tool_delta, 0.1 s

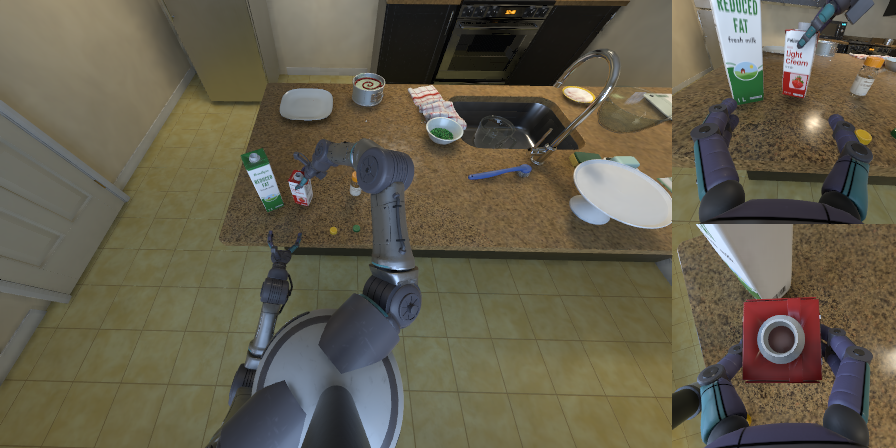R -116 566 489, -57 81 15, 25 0 97, 48, tips 0 -31 96, 8 29 97, -8 29 97. L -154 606 307, 2 11 99, 100 0 -2, 76, tips 0 44 96, 8 -43 97, -8 -43 97. Camera 1604, 0 87 50, 100 0 0

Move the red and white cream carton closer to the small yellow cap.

R502450501509500488485t500521496i500482497m500481497 L500500500500500500501t500499500i500500500m500500500
